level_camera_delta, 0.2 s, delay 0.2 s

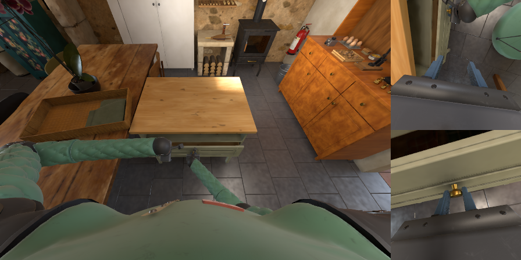R -14 1135 519, 3 74 67, 100 -2 -1, 29. L -155 750 343, 1 96 26, -1 26 -96, 58. Base. Head 0 55. Camera 1601, 0 82 57, 100 0 0

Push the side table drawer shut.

R499500505500500500471 L500500500
